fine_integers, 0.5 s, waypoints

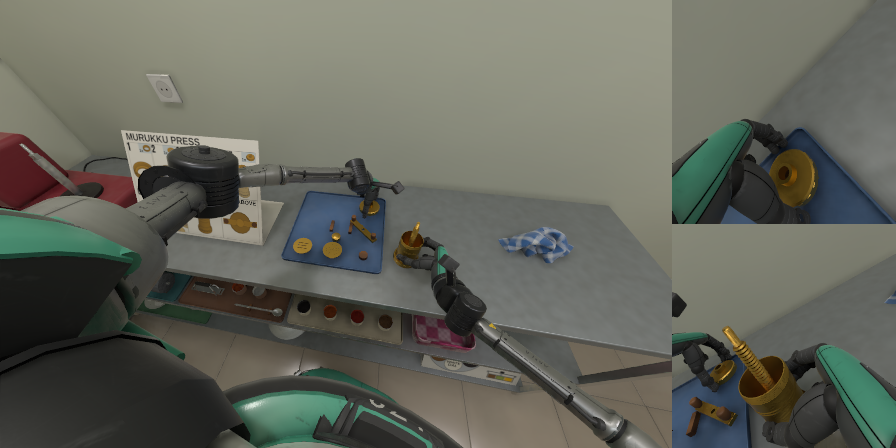R 495 -6 42, 36 79 -49, 91 -42 0, 50, tips 15 13 124, 24 77 125, 6 78 125, -10 43 56, -22 42 51. L 643 152 23, 1 0 -100, -100 0 -1, 79, tips 15 1 125, 23 -94 126, 7 -93 125, -10 -40 66, -21 -39 60. Base. Head 23 46. Camera 101 31 560, 59 27 -76, 39 -92 -3
49516,-603,4215,-19524,-12532,-11452,4972,1506,1265,12440,2390,7651,12518,626,7824,12534,-1027,4324,5596,-2200,4179,5103,64280,15242,2345,-22236,22136,-130,7926,1484,94,12452,2325,-9406,12576,656,-9258,12489,-963,-4040,6589,-2140,-3890,5962,0,0,0,4012,8001

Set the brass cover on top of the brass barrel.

49509,-613,4255,-19522,-12523,-11454,3467,1913,5058,11443,2282,5679,12129,605,5909,11933,-1062,4277,5554,-2132,4098,5160,64253,15291,2223,-22279,22148,-81,4735,1495,-1014,12457,2323,-8321,12579,654,-7924,12581,-966,-4047,6598,-2122,-3885,5964,1,-10,-1,4009,8000
